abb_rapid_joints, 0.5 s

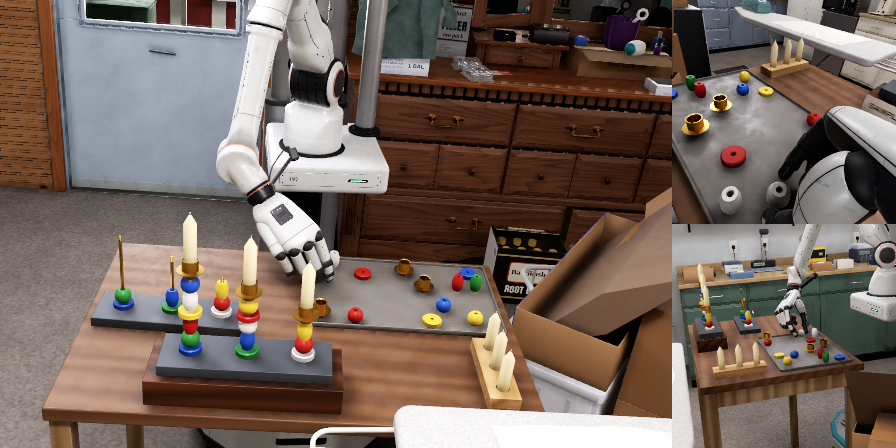R joints 29 30 128 60 55 -124, 482 -14 27, -18 42 -89, 91 42 2, 22, tips 22 36 176, 22 97 178, 9 62 106, -14 57 94, -30 55 85. Torso joints 536. Camera 1935 -219 874, -88 14 -45, 12 99 8
MoveAbsJ [28.8,29.9,127.7,59.8,55.3,-124.2], vmax, fine, tool0;
g_MoveTo 22.4;
Set_thumb [21.5,35.8,176.5];
Set_index [21.5,97.4,178.4];
Set_middle [9.2,61.7,105.7];
Set_ring [-14.0,57.3,93.7];
Set_little [-30.0,55.4,84.9];
Set_torso [535.7];

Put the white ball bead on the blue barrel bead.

MoveAbsJ [28.8,29.7,128.0,60.3,55.0,-124.5], vmax, fine, tool0;
g_MoveTo 14.9;
Set_thumb [21.5,40.8,176.5];
Set_index [21.6,91.1,178.4];
Set_middle [9.1,62.0,105.2];
Set_ring [-14.1,57.4,93.4];
Set_little [-30.2,55.8,84.3];
